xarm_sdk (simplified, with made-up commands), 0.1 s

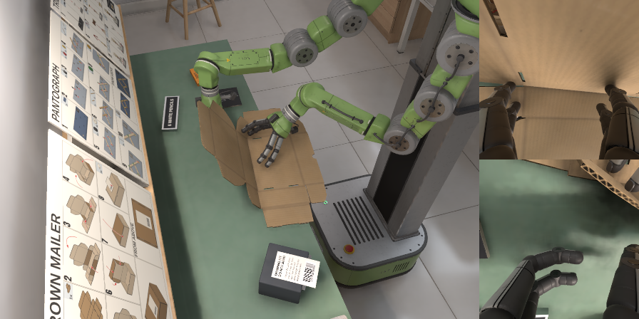R 628 -204 809, 3 13 -99, 1 99 13, 65, tips 18 21 114, 18 101 130, -18 104 128, -18 17 119. L 512 -58 826, 74 5 -67, -8 100 -1, 126, tips 18 79 144, 18 -76 145, -18 -73 147, -18 73 147. Base. Camera 823 894 1919, -17 -63 -76, -96 27 -1
right.set_servo_cartesian([628.4, -204.2, 808.8, 172.6, 1.6, 179.4])
right.set_gripper_position(435)
right.move_thumb(18.4, 20.9, 114.0)
right.move_index(18.4, 101.4, 130.3)
right.move_middle(-18.4, 103.8, 128.0)
right.move_ring(-18.4, 16.9, 119.4)
left.set_servo_cartesian([512.4, -58.5, 826.3, -179.3, 48.0, -174.8])
left.set_gripper_position(850)
left.move_thumb(17.9, 78.9, 144.4)
left.move_index(18.4, -75.7, 145.5)
left.move_middle(-18.4, -73.1, 146.6)
left.move_ring(-18.4, 72.6, 147.1)
base.move(0.0, 0.0, 0.0)

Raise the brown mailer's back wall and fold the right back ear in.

right.set_servo_cartesian([631.0, -204.8, 806.4, 172.8, 2.0, 179.5])
right.set_gripper_position(443)
right.move_thumb(18.4, 20.8, 114.1)
right.move_index(18.4, 105.3, 126.3)
right.move_middle(-18.4, 104.5, 127.7)
right.move_ring(-18.4, 16.8, 119.4)
left.set_servo_cartesian([515.9, -58.0, 817.4, -178.5, 48.1, -173.8])
left.set_gripper_position(821)
left.move_thumb(20.9, 59.9, 150.4)
left.move_index(18.4, -64.7, 149.5)
left.move_ring(-18.4, 73.2, 147.8)
base.move(0.1, 0.0, 0.0)
